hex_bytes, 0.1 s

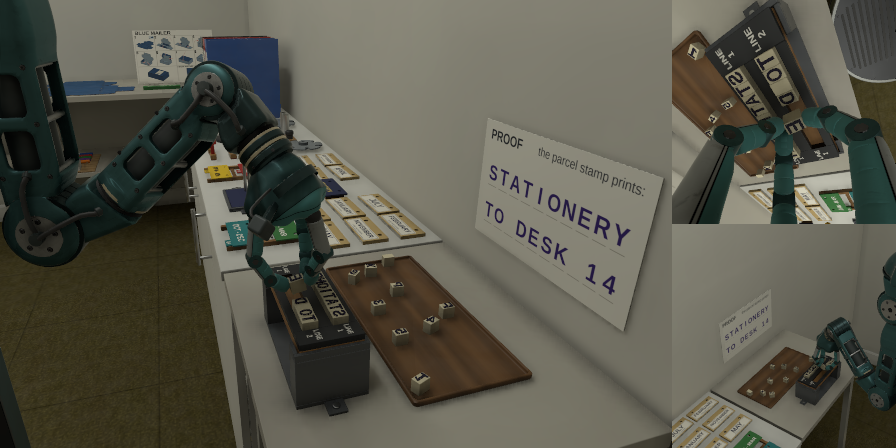R -41 316 584, 17 98 10, -76 7 65, 14, tips 0 -8 152, 25 14 153, -7 4 153. Base. Camera 1173, 0 39 92, 100 0 0

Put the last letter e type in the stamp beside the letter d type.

8038018088047FC7F1FFD800800800800800800800800800800800800
